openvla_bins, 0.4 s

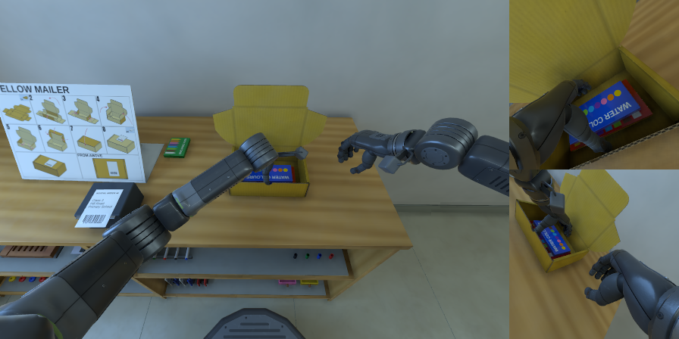R 256 -15 587, -9 53 84, -49 -76 43, 26, tips 15 26 124, 21 67 125, 4 68 126, -12 68 121, -28 70 109. L 40 10 708, 7 66 75, -2 75 -66, 96, tips 15 18 119, 21 -116 118, 4 -113 120, -13 -116 116, -27 -108 100. Base. Head 0 47. Camera 571, 0 -66 -75

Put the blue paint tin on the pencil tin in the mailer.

128 128 128 128 128 128 69 128 128 128 128 128 128 128 128 128 128 128 128 128 128 128 127 102 89 128 128 128 255 127 119 131 128 132 130 128 134 130 128 128 128 127 126 126 128 128 128 128 128
